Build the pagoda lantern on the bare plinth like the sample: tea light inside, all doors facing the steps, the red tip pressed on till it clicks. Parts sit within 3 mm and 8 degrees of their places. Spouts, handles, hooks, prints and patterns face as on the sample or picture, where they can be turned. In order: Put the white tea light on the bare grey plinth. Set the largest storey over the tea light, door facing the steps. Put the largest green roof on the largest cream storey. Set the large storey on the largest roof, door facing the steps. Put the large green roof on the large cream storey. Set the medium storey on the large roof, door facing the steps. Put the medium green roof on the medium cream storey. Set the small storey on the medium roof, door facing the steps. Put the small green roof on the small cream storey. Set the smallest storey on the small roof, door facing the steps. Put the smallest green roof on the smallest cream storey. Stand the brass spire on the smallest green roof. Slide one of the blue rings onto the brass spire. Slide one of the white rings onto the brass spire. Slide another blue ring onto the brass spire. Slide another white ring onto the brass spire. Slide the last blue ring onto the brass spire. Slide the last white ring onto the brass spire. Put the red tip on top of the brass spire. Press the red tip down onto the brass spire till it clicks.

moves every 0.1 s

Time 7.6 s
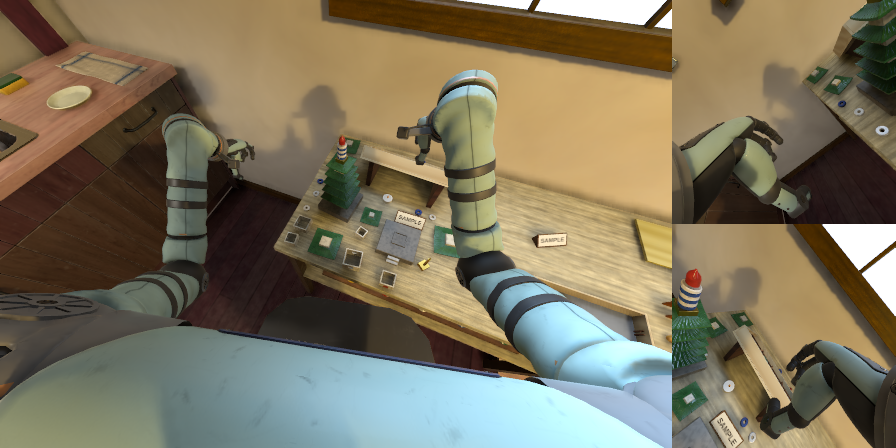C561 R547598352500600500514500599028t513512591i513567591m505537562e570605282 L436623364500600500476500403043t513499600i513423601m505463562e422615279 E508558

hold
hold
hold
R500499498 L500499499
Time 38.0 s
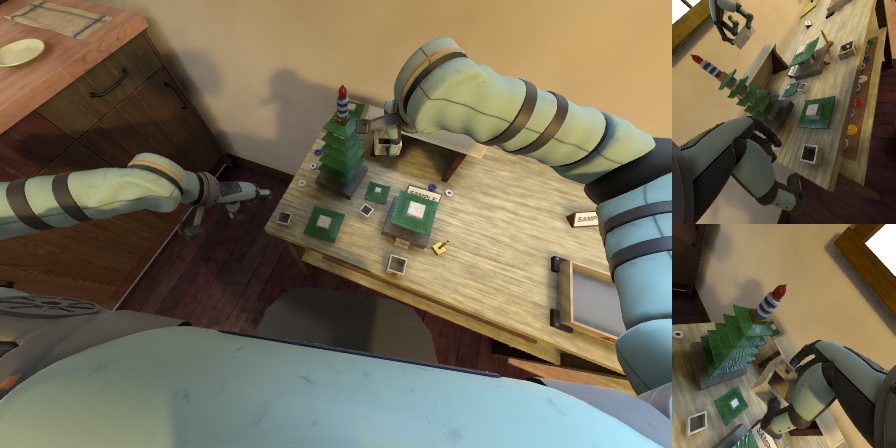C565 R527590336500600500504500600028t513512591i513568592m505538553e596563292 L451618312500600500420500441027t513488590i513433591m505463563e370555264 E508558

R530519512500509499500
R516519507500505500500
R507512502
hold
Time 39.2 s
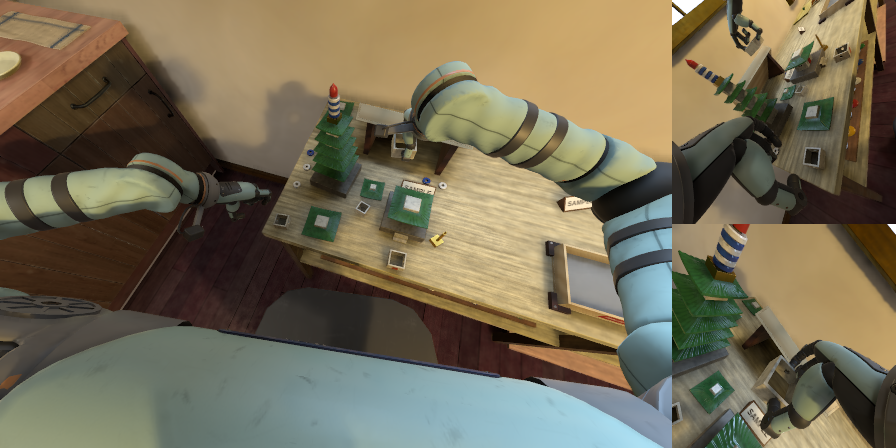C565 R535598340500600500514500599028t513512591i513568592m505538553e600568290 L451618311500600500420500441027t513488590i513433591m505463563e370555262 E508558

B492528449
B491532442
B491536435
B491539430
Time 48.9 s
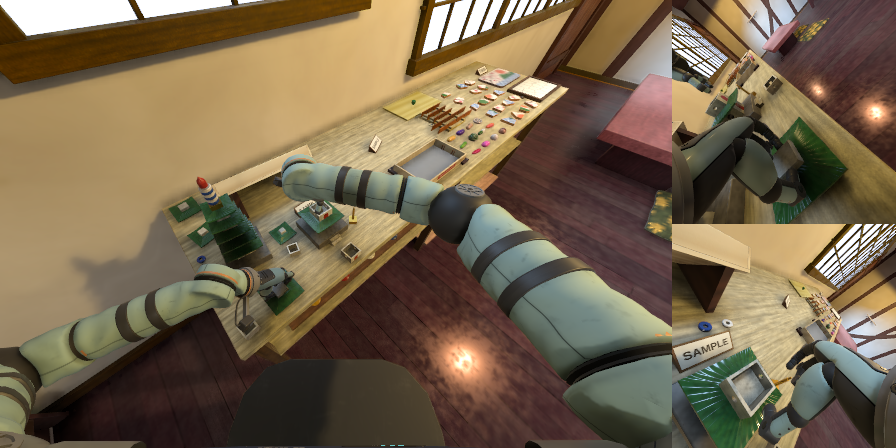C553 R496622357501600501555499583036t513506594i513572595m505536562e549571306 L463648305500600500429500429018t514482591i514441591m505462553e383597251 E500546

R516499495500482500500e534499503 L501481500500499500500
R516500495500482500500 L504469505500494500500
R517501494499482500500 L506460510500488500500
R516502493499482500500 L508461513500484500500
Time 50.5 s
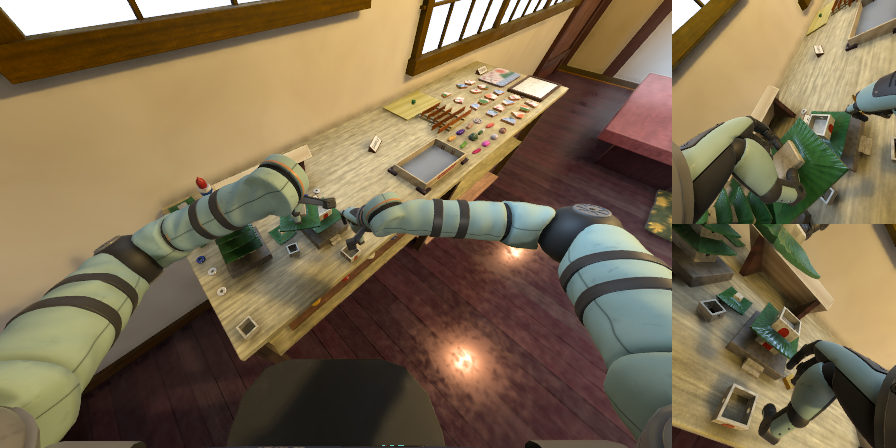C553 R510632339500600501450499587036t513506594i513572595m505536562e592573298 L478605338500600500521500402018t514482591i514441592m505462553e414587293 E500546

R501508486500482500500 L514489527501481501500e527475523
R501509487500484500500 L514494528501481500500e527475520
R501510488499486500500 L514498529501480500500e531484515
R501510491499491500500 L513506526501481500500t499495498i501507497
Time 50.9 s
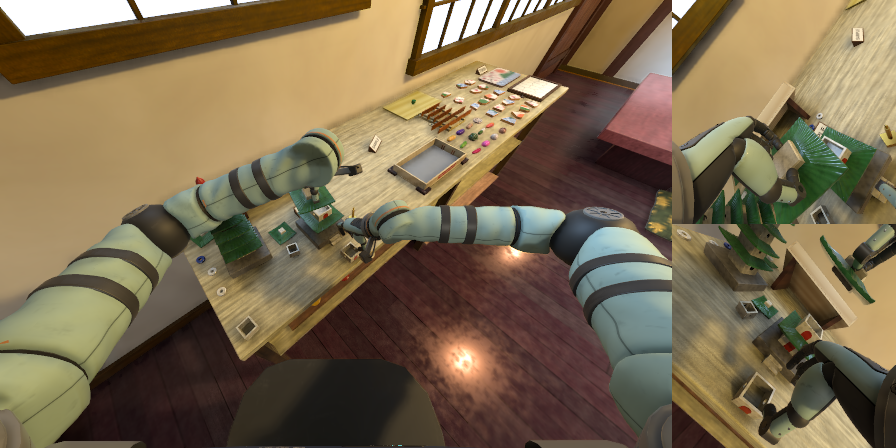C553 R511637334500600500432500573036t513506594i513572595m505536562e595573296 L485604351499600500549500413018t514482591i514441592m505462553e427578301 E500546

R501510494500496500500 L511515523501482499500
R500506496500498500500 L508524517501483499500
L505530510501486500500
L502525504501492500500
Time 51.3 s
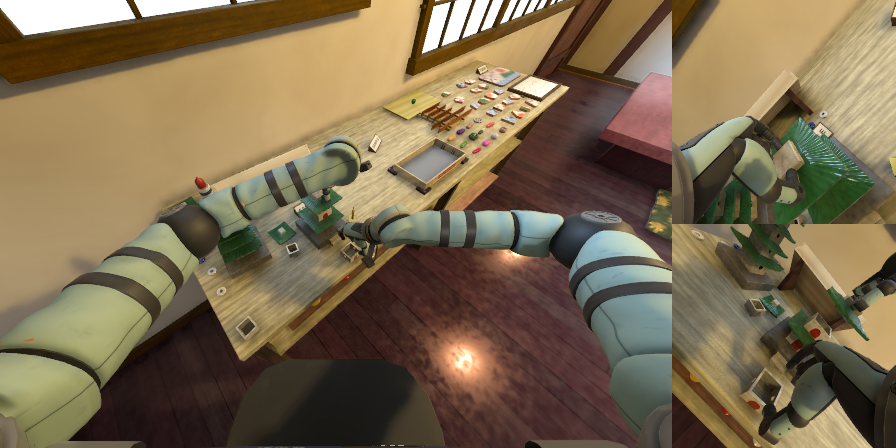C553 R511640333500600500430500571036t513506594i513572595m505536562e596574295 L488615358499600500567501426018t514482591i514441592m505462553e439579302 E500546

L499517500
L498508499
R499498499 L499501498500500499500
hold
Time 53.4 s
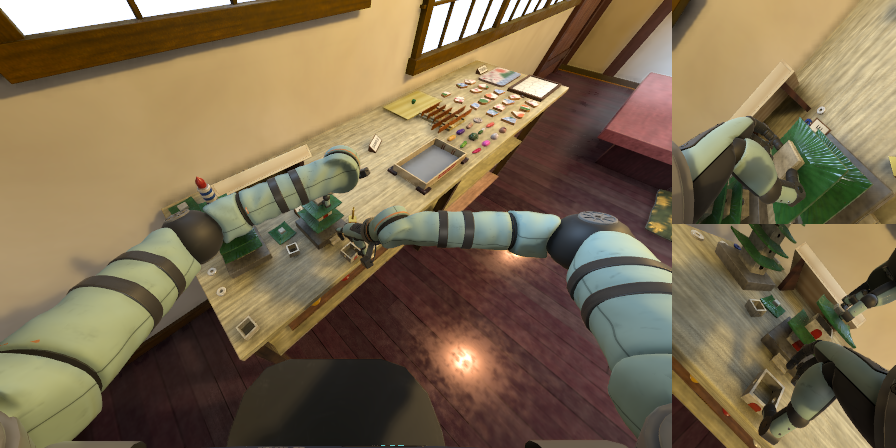C553 R510641333500600500430500571036t513506594i513572595m505536562e595575295 L488619358500600500568500427018t514482591i514441592m505462553e440582301 E500546

R500515499 L500503498
R500516499 L500505498500500500500
R499512499 L499505498
R500508499 L499504498
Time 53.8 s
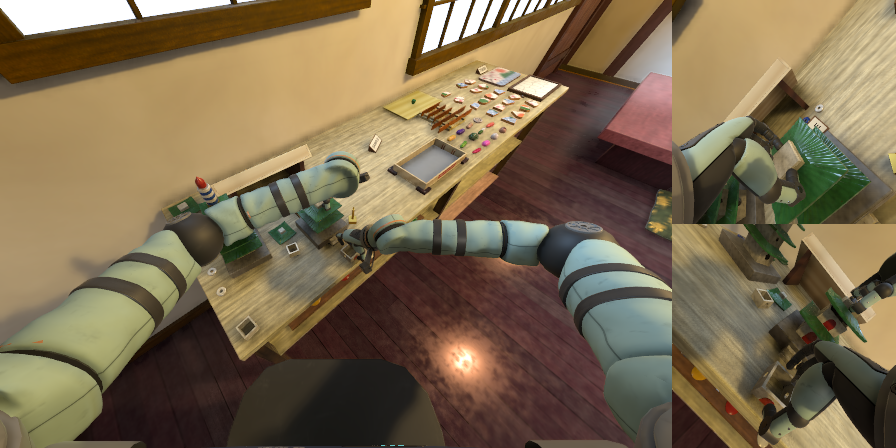C553 R510648333500600500430500571036t513506594i513572595m505536562e594580294 L488622358499600501567501426018t514482591i514441592m505462553e440583301 E500546

L500502499
L500501499
R499499498
hold
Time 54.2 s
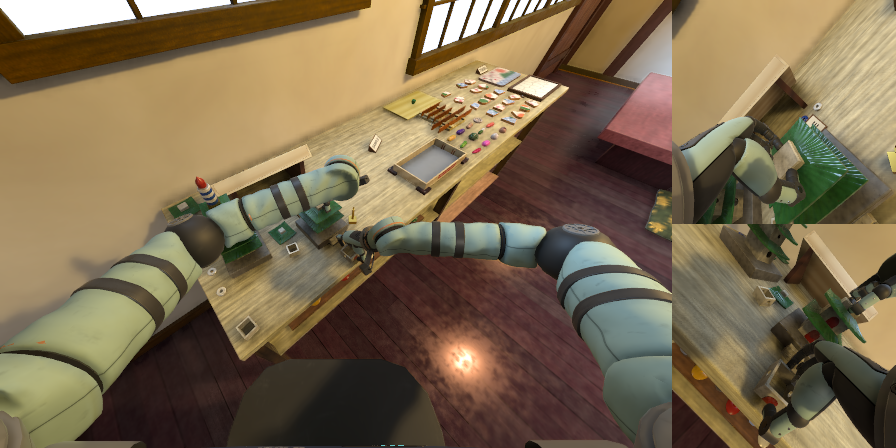C553 R511649333500600500430500571036t513506594i513572595m505536562e594581294 L488624358499600501567501426018t514482591i514441592m505462553e440583301 E500546

hold
hold
Rt500505497i500495496 L499498498t500498499i501504499
R500499499 Lt501500500i500501500
Lt500501500i500499500
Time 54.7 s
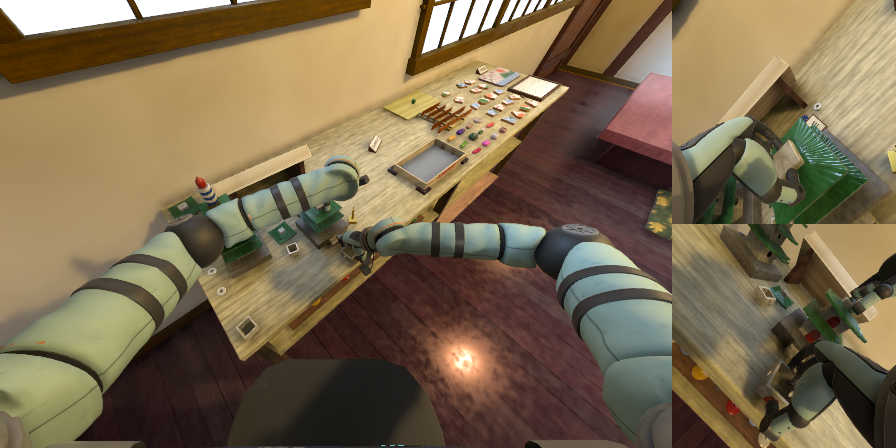C553 R511649333500600500430500571029t513510591i513568592m505536562e594581294 L488624358499600501567501426019t514483591i514440592m505462553e440584301 E500546

R499500499t500504498i501497499 Lt500502500i500498500
Rt500505499i500495500 Lt499503500i500498500
Rt500503500i500498500 Lt499503500i500497500
R500498499t500506499i500495499m500500498 Lt499504500i499496500
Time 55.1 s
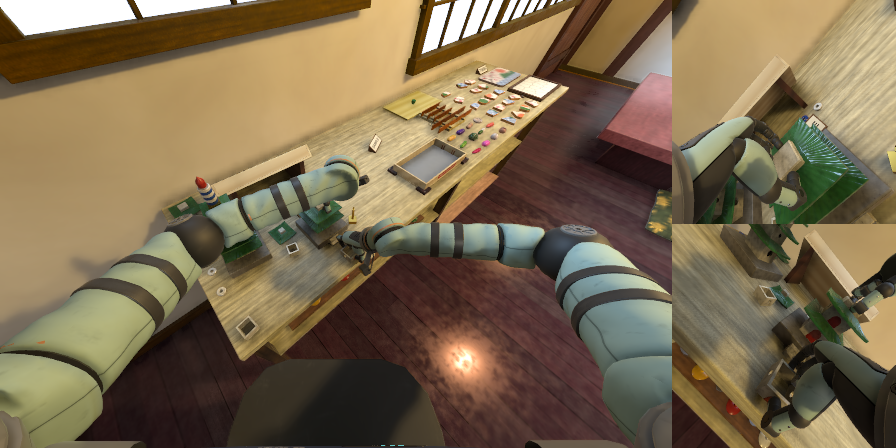C553 R510649333500600500430500571025t513513591i513566592m505536562e593581294 L488624358499600501567501426024t513486591i514437592m505462553e440583301 E500546

Rt500509498i501492497m500500497 Lt499502499m500501504
Rt500510498i501491497 L500497499t500501499m500500505
Rt501509498i501491497m500500497 L500489499m500500505
R500497499m500500497 L498478500m500500505
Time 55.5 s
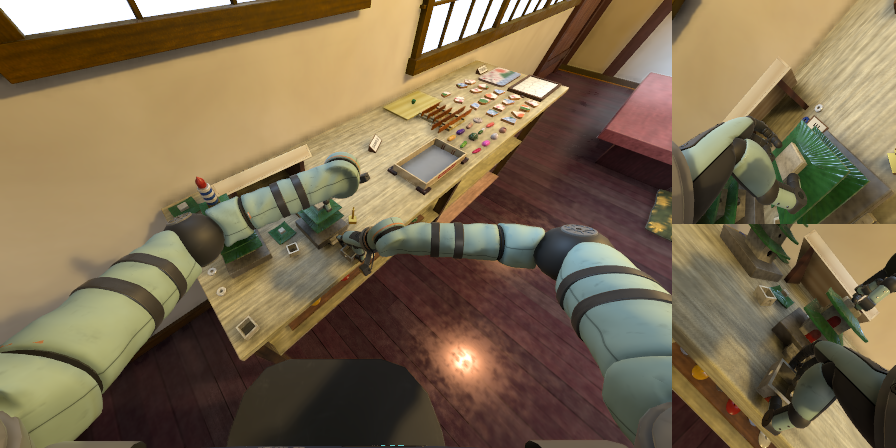C553 R511649333500600500430500571023t513515590i513565591m505537559e594581294 L488621358499600501567501426026t513487590i513434592m505463558e440583301 E500546

R500491499 L491467507m500501504
R499483499i501491498m500500497 L483460514m500501504
R499471499 L476458521501499499500
R499461499500501500500 L471461526501499498500
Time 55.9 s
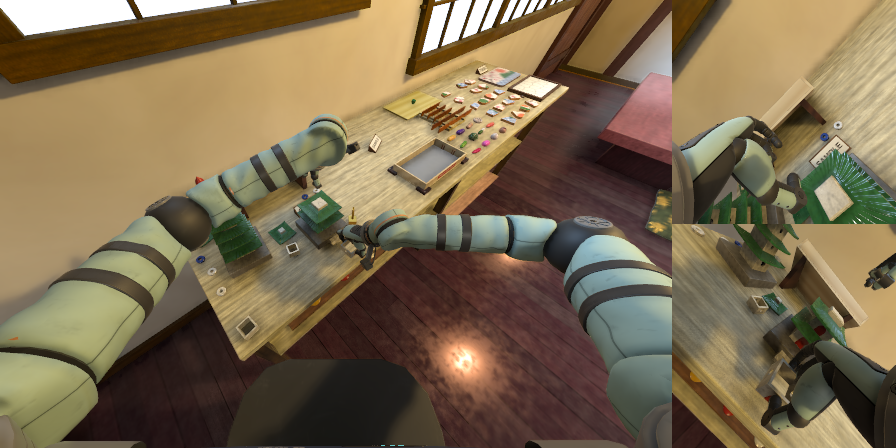C553 R511640333500600500430500571023t513515590i513565591m505537555e595577295 L480605366500600501568501427026t513487590i513434592m505464562e437576304 E500546

R498455500m500500498 L467464528501499498500
R497452502500502500500e501467509 L465467529502499499500
R493452507e495467511 L461471526502499499500
R488455512500501500500m500501499 L456475522502499499500
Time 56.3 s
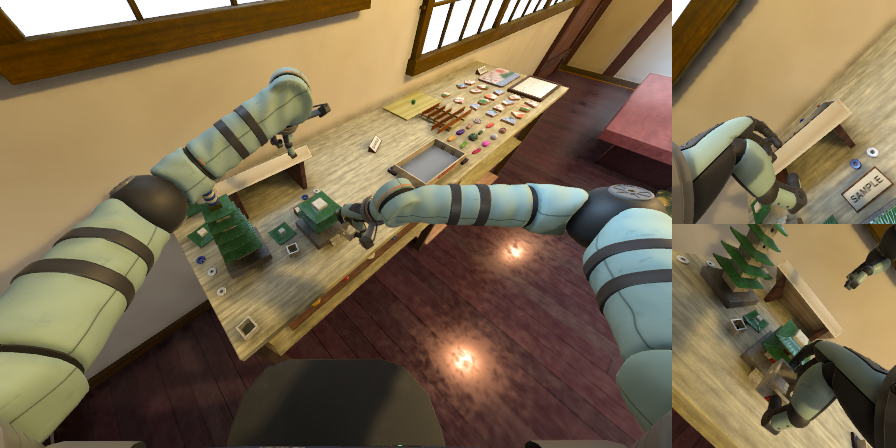C553 R508620336499600500431499573023t513515590i513565591m505537554e596564299 L464592378502600503569500428026t513487590i513434592m505464562e430566306 E500546

R479464520499502500500 L450481516502499499500
R472475528 L446487509502499499500
R469487533500501500500 L444495501e462498489
R468496534501501500500 L444500495501500498500
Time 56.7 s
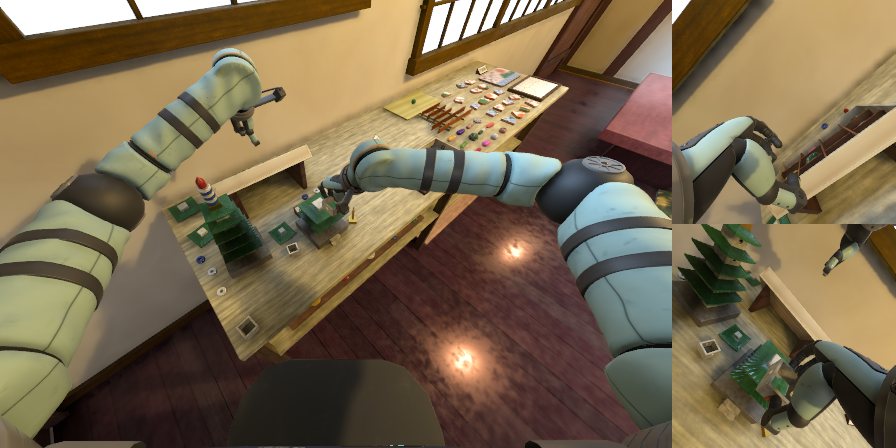C553 R497612348500600499433501574024t513515590i513565591m505538553e584557305 L440588381504600505570501428026t513487590i513434592m505464562e417563303 E500546

R472502530501502500500 L445503492501499498500
R478505523 L446506491501499499500
R487507513 L447510490
R495508505 L449514491501499499500
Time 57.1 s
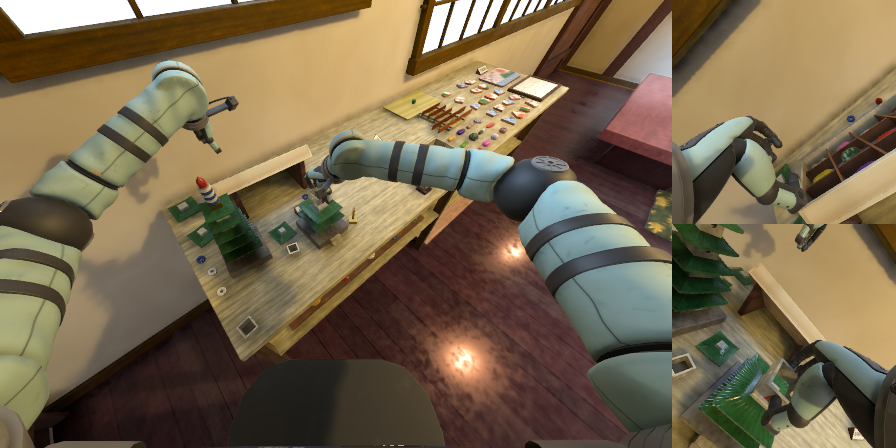C553 R488614357500600499434501575024t513515590i513565591m505538553e571560308 L416592378506600506570500429026t513487590i513434592m505464562e400565293 E500546

R500505501 L451519492
L453525493
L456531495501499500500
L460535496501499499500
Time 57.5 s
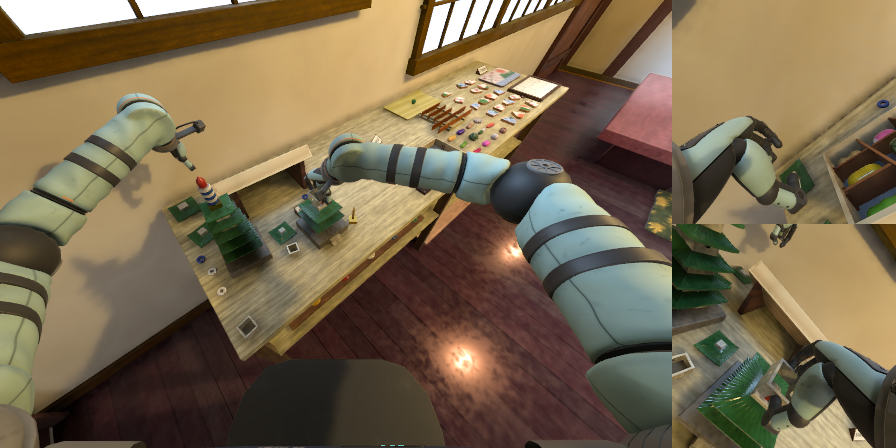C553 R488615358500600500434500575024t513515590i513565591m505538553e570561308 L396605376507599507571500430026t513487590i513434592m505464562e391570285 E500546

L462537496
L464539496501500500500
L465541497
L467541497501499500500
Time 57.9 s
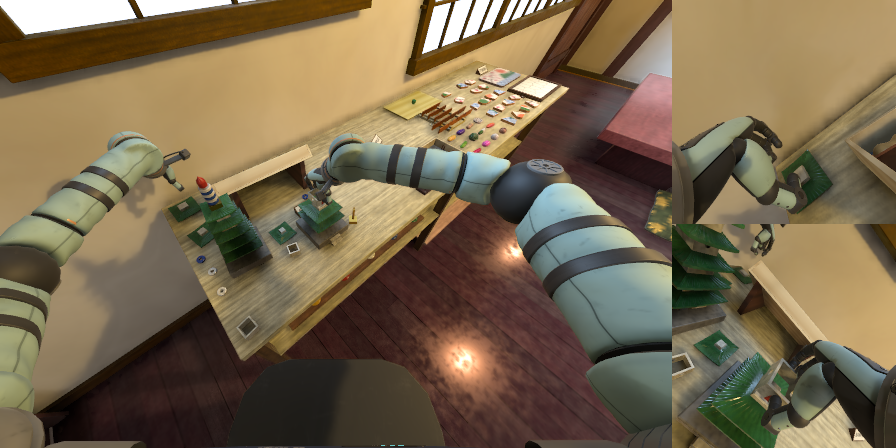C553 R488615358500600500434500575024t513515590i513565591m505538553e570561308 L379623375508599508571500430026t513487590i513434592m505464562e389575280 E500546

L472539497
L478534498
L488525498
L496515498
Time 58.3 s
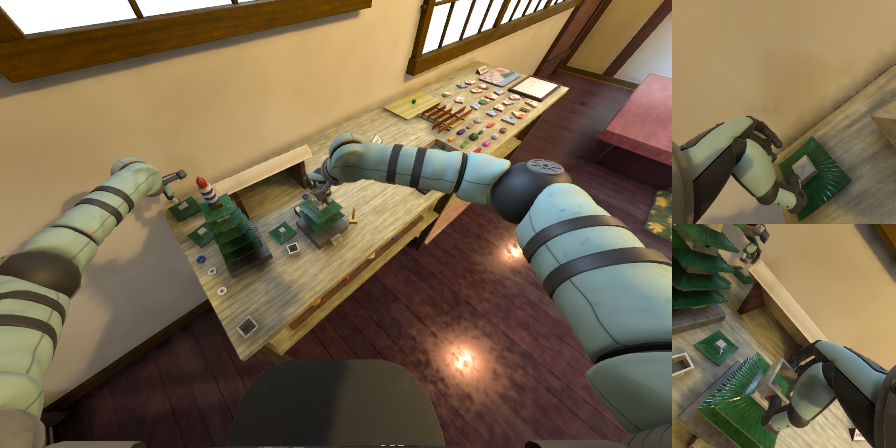C553 R488616357500600500434500575024t513515590i513565591m505538553e571561308 L371637374508599508572500430026t513487590i513434592m505464562e392580280 E500546

L500505498
hold
hold
R501499499 L501498499
hold
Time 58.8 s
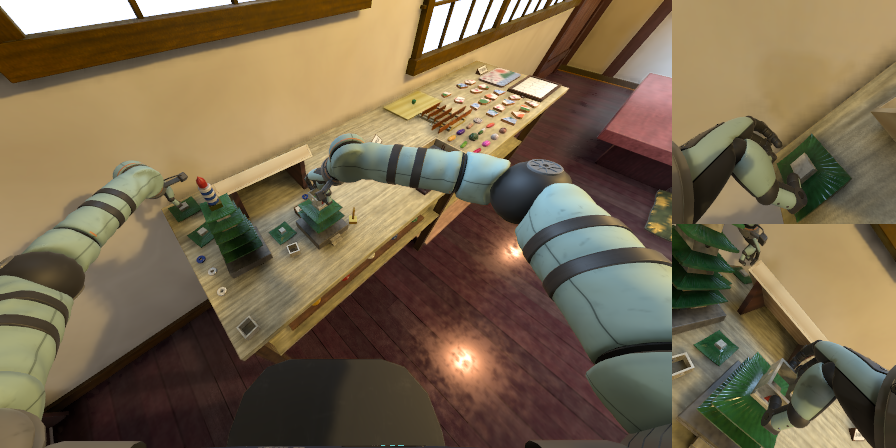C553 R488616358500600500434500575024t513515590i513565591m505538553e570561308 L370638375508599509572500430026t513487590i513434592m505464562e392581281 E500546

R501500499
R501501499
R501501499
hold
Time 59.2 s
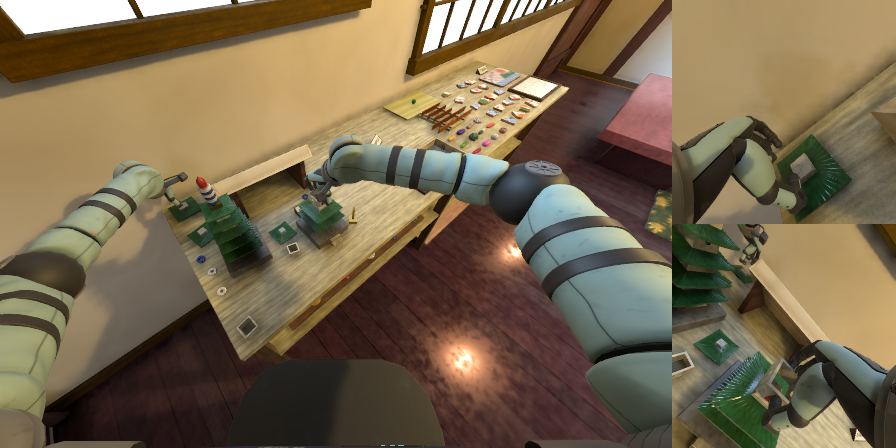C553 R488616358500600500434500575024t513515590i513565591m505538553e570562308 L370638375508599509572500430026t513487590i513434592m505464562e392581281 E500546

hold
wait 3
R503498498
hold
hold
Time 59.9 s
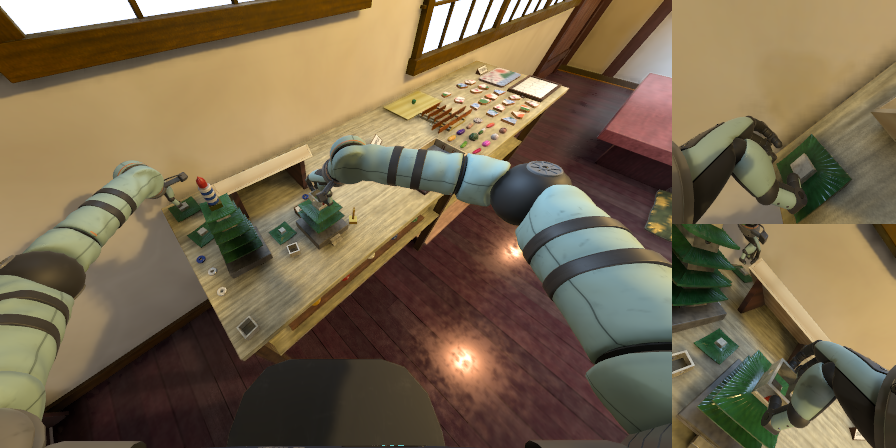C553 R489616358500600500434500575024t513515590i513565591m505538553e571562308 L370638375508599508572500430026t513487590i513434592m505464562e392581281 E500546

hold
hold
R501499499
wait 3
R501500498 L502505498t500499500i500501499
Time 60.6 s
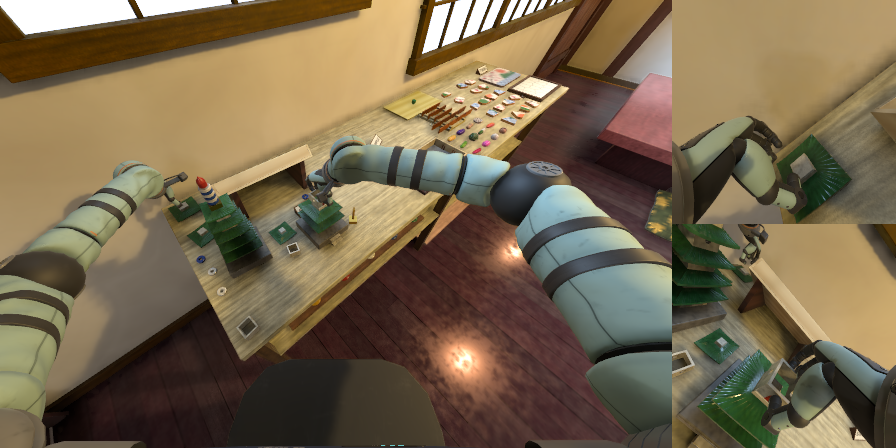C553 R489617358500600500434500575024t513515590i513565591m505538553e571562308 L370639375508599509572500430026t513487590i513434592m505464562e392581281 E500546

R501501498500499500500 L502512499t500498500i501504499m500500499
R501503498 L501515499t500499500i500502499m500499500
R501505499 L501515498t500498500i500502500
R501505499 L502512498t501495499i501505499m500500498
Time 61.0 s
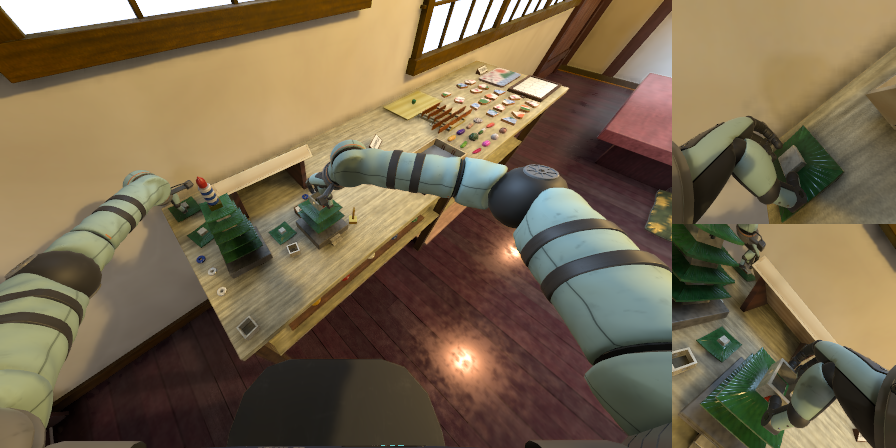C553 R489619357500600499433500575024t513515590i513565591m505538553e571563307 L371646374508599508572500430023t513486590i514437591m505463562e396583283 E500546

R501505499 L501506499t501499500i500499500m500500501
R501504499 L501501499m500500501
R501503499 L501498498t500502501m500500501
hold
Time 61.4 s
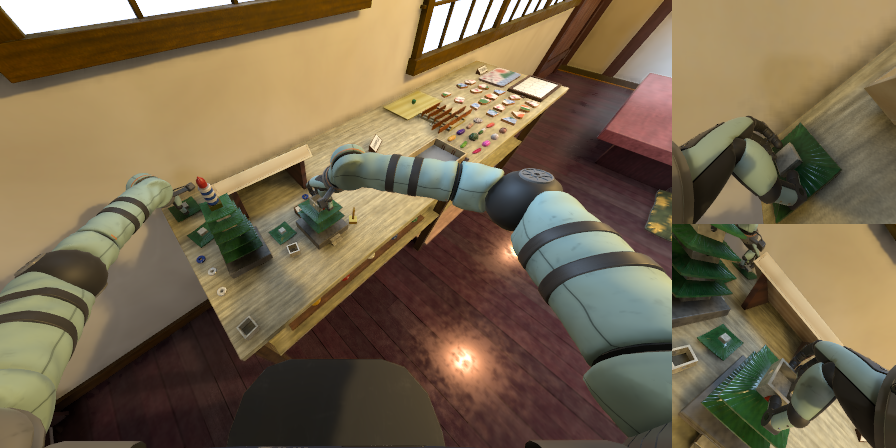C553 R489621358500600499433500575024t513515590i513565591m505538553e570564307 L371648375508599508572500430022t514485590i514436591m505463562e397584283 E500546

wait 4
L503497498
hold
hold
L502497499
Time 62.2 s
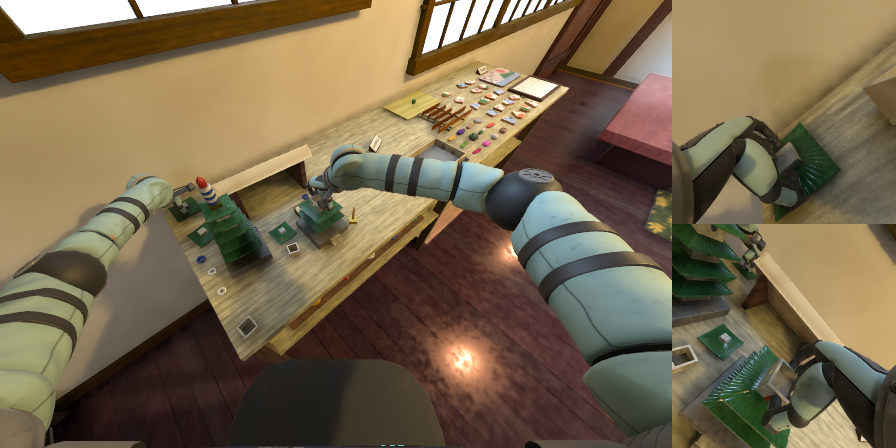C553 R489621358500600500434500575024t513515590i513565591m505538553e570565307 L371648375508599508572500430023t514485591i514436591m505463562e397584283 E500546

hold
Rt500507499i501493499 Lt500498500i500502501
Rt500503500i500497500 L501498498t500495500i500505501
Rt500499500i500501500
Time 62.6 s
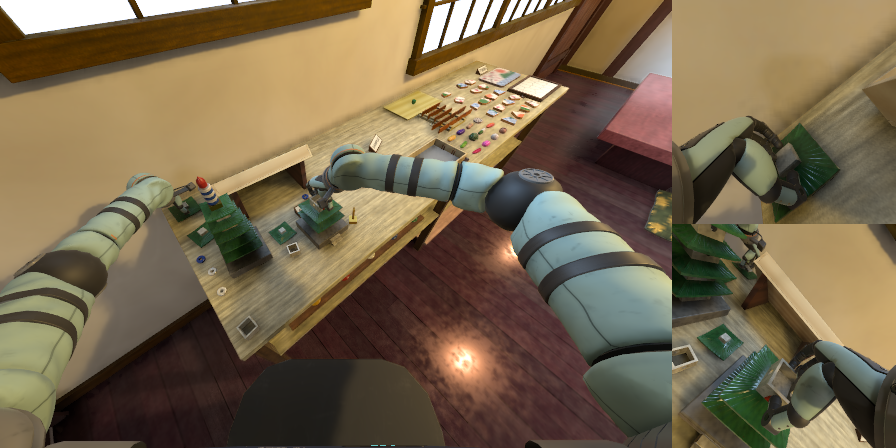C553 R489621358500600500434500575024t513515590i513565591m505538553e570565307 L371648375508599509572500430020t514484591i514438592m505463562e397584283 E500546

Rt499499500 L501499498i501505500
Rt499498500i500502500 Lt501498500i501505500
Rt500497500i500502500 Lt500498500
Rt499497500i500503500 Lt500501499i500502499
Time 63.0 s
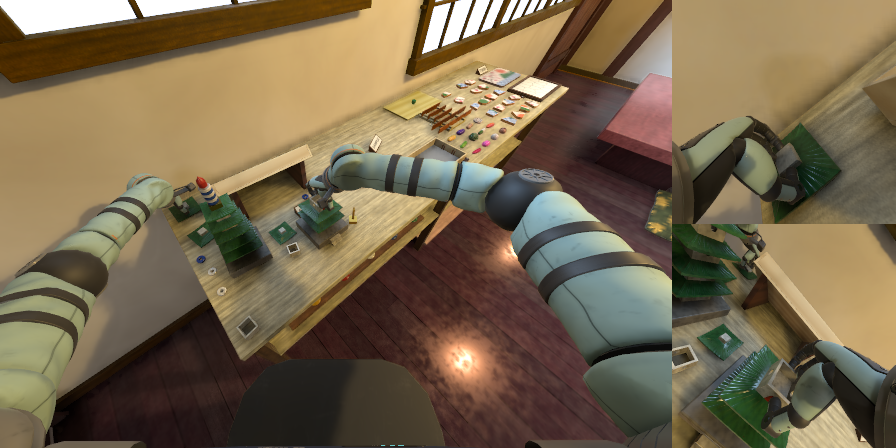C553 R489621358500600500434500575027t513512591i513568591m505538553e570565307 L371648375508599509572500430015t514481591i514443592m505463562e397584284 E500546

Rt500497500 Lt500498499i500503498m500500498
Rm500499504 Lt500496498i500505497m500500497
R501497498m500499506 L502497498i501504498
R501491498m500499506 L502489498t500494498i501506498m500500497
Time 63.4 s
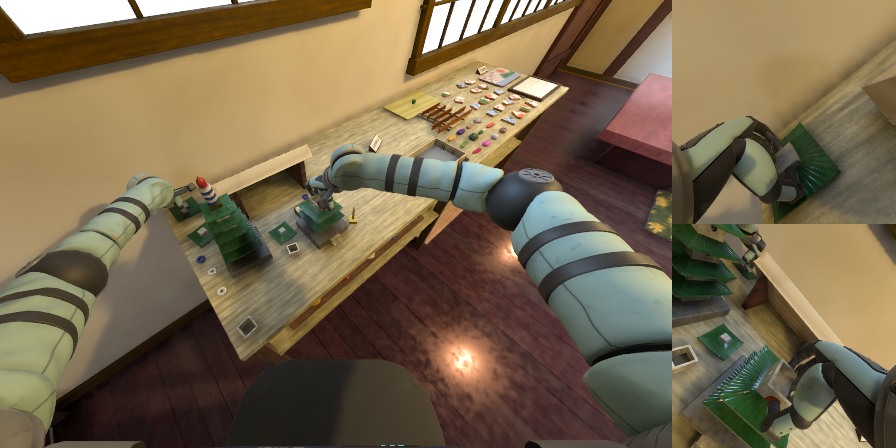C553 R489621357500600499434500575031t513510591i513570591m505537556e570564307 L371648375508599508572500430014t514480590i514443591m505463560e397584283 E500546

R502484498m500500505 L501479498i501507498
R508475492t500499500m500500504 L501465498m500500497e486486496
R515469483500499500500 L501453498e483480495
R522470474500498500500 L502445498500501499500e485479496
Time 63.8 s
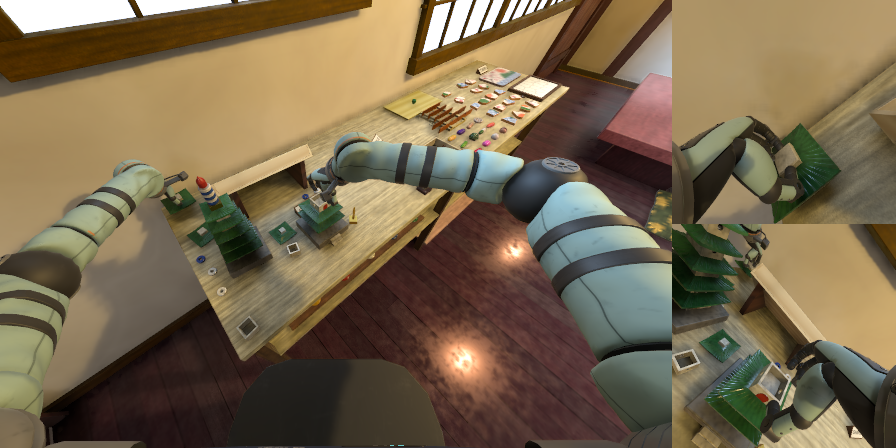C553 R492612354500600500433500574031t513509591i513570591m505536562e576559307 L371635374508599509572501431014t514479590i514443592m505463557e391579280 E500546

R528476467500498500500 L503442498t500495498m500500498e489479498
R532487463500498500500 L505442498500501500500e491479499
R533498462499497500500 L508443498e494480501
R532509463 L517447497m500500498e496481503
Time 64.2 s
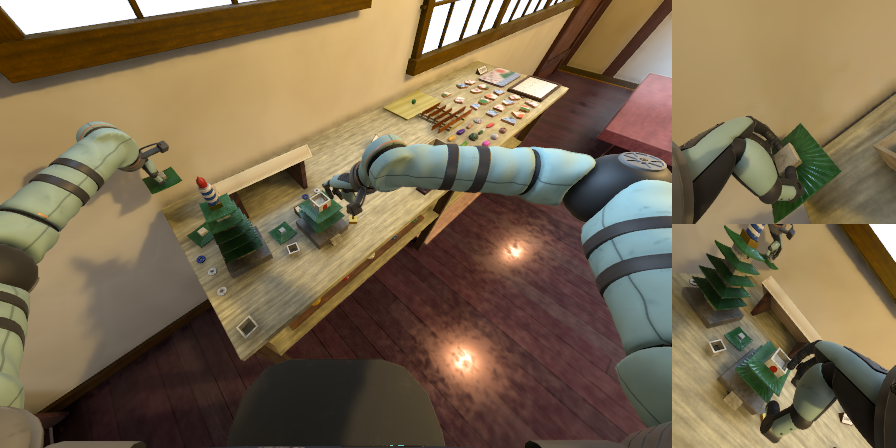C553 R504606340499600501431499572032t513509591i513570591m505536562e593554302 L373612374508599509571500430014t514479591i514443592m505463555e385570279 E500546

R531517464499498499500 L527451496500501500500
R529524466499498499500 L537458494
R526526469500498500500 L545467492
R521522476500498500500 L550475492500501499500
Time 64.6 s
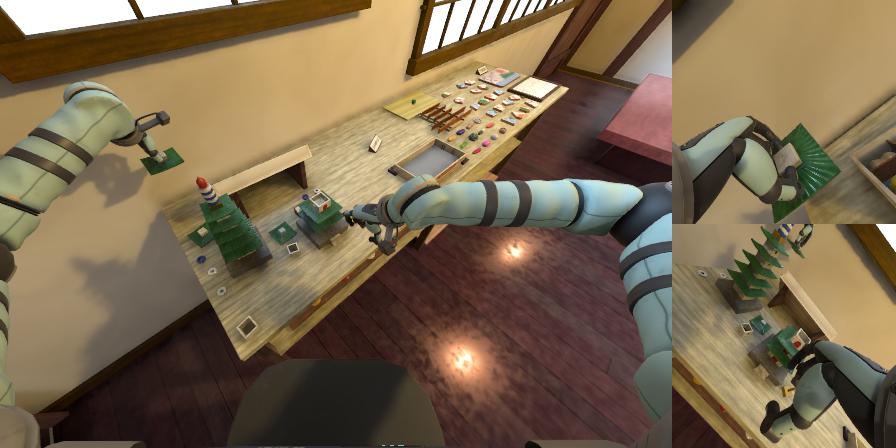C553 R517616326500600501429499570032t513509591i513570591m505536562e605559293 L387595372508599509570501429014t514479591i514443592m505463553e384564279 E500546

R515516482 L553481492
R508508490 L554483491
R503502496 L554485491499501500500
L555487491
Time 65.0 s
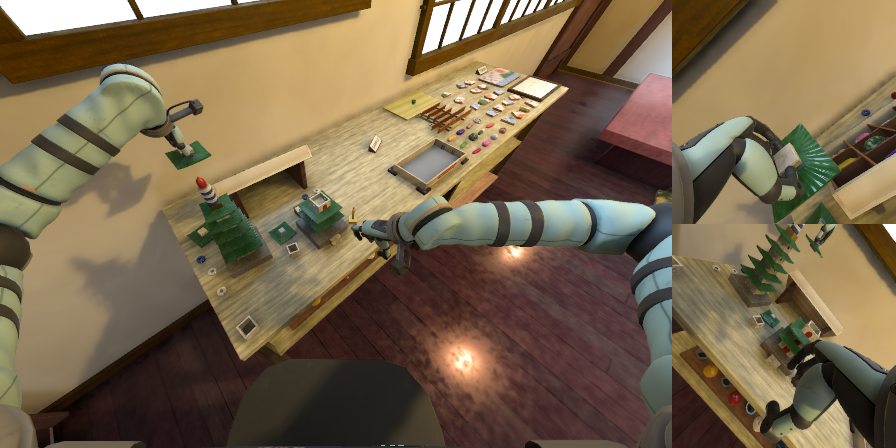C553 R520621321500600500428500569032t513509591i513570591m505536562e609562290 L410588369508599509570501428014t514479591i514443592m505463553e388563284 E500546

L556490491
L556493491500501499500
L556496491
L555501491500501500500
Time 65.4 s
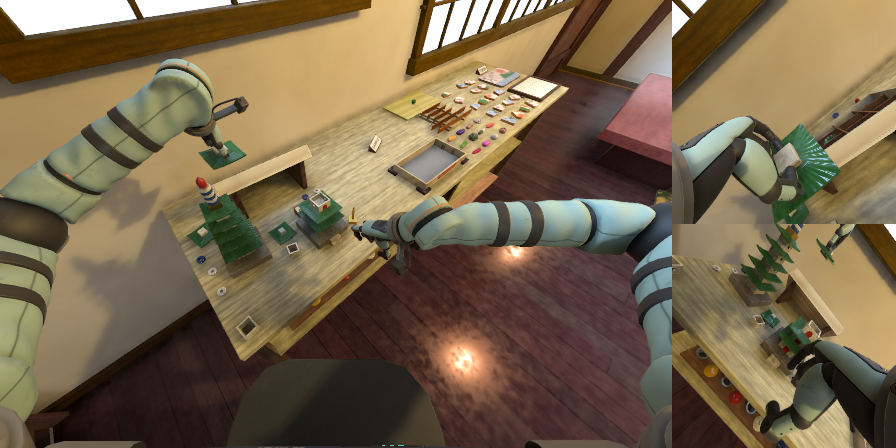C553 R521621321500600500428500569032t513509591i513570591m505536562e609562290 L431586366508599509569500428014t514479591i514443592m505463553e397563292 E500546

L554505491
L553507491
L553509490500501499500
L552511490
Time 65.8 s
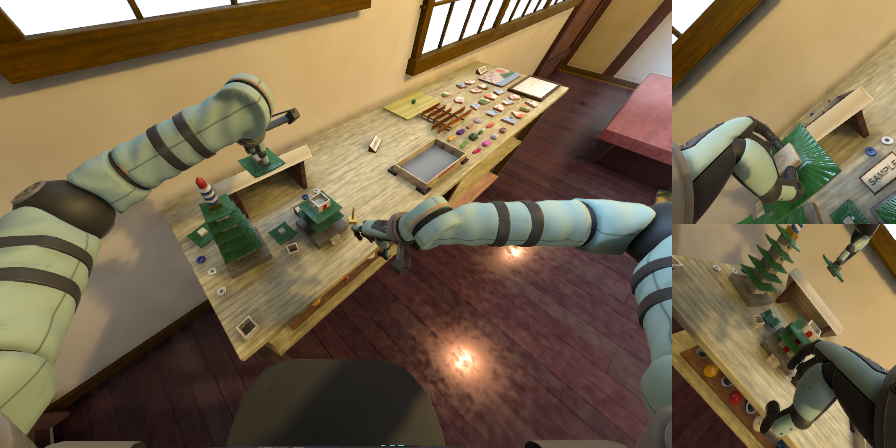C553 R520621321500600500428500569032t513509591i513570591m505536562e609562290 L457590362508599509568501427014t514479591i514443592m505463553e409563300 E500546

L551512491500501500500
L550515491
L548518491500501500500
L541524492
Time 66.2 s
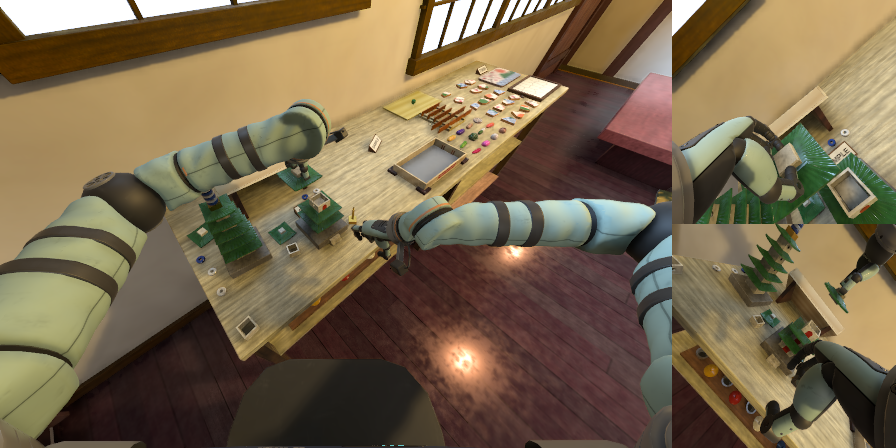C553 R520621321500600500428500569032t513509591i513570591m505536562e609562290 L479597359508599508567501426014t514479591i514443592m505463553e425565305 E500546

L530529494
L516525496
L506517497
L500508498
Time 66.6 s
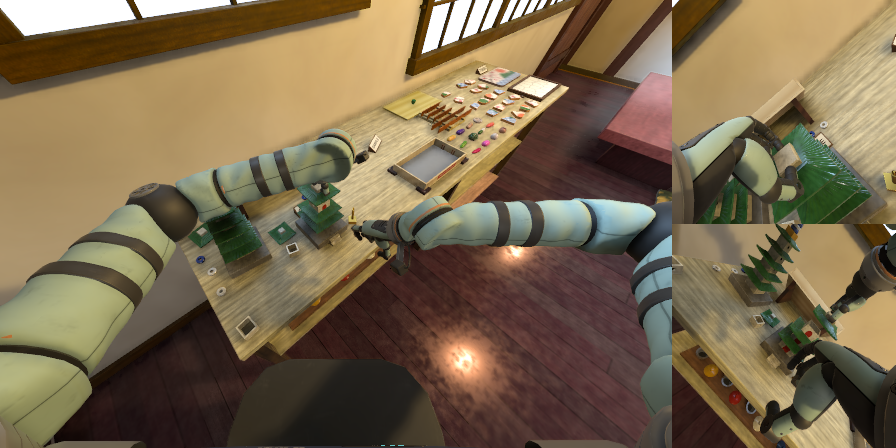C553 R520621321500600500428500569032t513509591i513570591m505536562e609562290 L488609358508599508567501426014t514479591i514443592m505463553e433571305 E500546

hold
hold
hold
hold
R499499499
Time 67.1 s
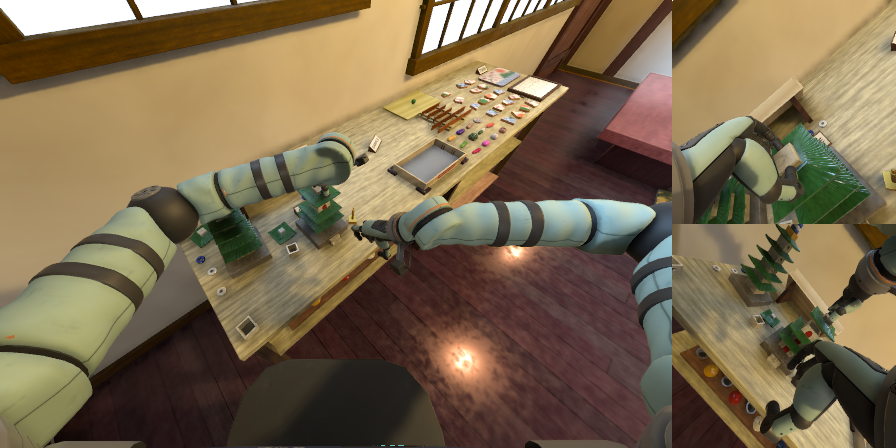C553 R520621321500600500428500569032t513509591i513570591m505536562e609562290 L488610358508599508567501426014t514479591i514443592m505463553e433571305 E500546

R498499499 L498498499
R498499499
L498498498
hold
